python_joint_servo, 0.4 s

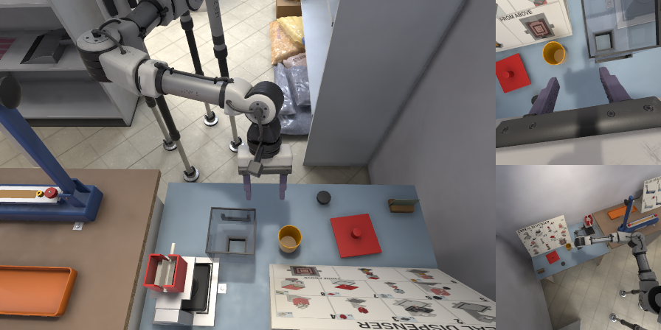R joints 62 97 -91 97 75 -81 -105, 825 -174 916, 31 -24 -92, -61 -79 -1, 65. Torso joints 605. Base. Camera 1046 -357 1525, -43 28 -86, 61 79 -5
arm.servo_j([1.081, 1.692, -1.587, 1.692, 1.303, -1.420, -1.839])
arm.gripper.move(0.065)
torso.move(0.605)
base.move(0.000, 0.000, 0.000)

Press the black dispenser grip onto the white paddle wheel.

arm.servo_j([0.835, 1.606, -1.597, 1.458, 1.447, -1.482, -1.871])
torso.move(0.607)
